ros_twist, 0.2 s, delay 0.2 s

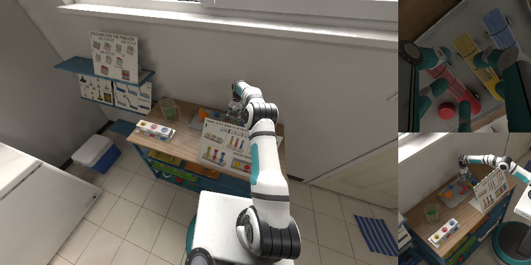R 779 52 95, 0 -10 -99, -98 21 -2, 78, tips 0 -39 147, 29 -9 147, 30 41 147, -30 41 147, -29 -9 147. Base. Camera 18 200 819, 60 10 -79, 16 -99 0

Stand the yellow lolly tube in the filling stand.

twist: {linear: {x: 0.000, y: -0.006, z: -0.001}, angular: {x: 0.00, y: 0.00, z: 0.00}}
gripper: {position: 0.078}
thumb: {thumb_x: 0.000, thumb_y: 0.000, thumb_z: 0.000}
index: {index_x: 0.000, index_y: 0.000, index_z: 0.000}
middle: {middle_x: 0.000, middle_y: 0.000, middle_z: 0.000}
ring: {ring_x: 0.000, ring_y: 0.000, ring_z: 0.000}
little: {little_x: 0.000, little_y: 0.000, little_z: 0.000}
cmd_vel: {linear: {x: 0.000, y: 0.000}, angular: {z: 0.00}}
